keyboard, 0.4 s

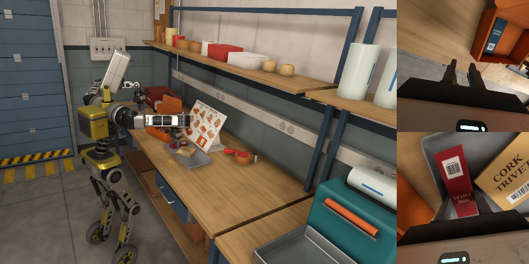R -103 870 1706, 9 99 6, 55 0 -84, 50. L -413 727 1993, 20 97 -17, 73 -26 -63, 30. Base. Camera 890, 3 41 91, 100 -7 0

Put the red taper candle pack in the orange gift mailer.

R> a5 r44 w7 q1 x9
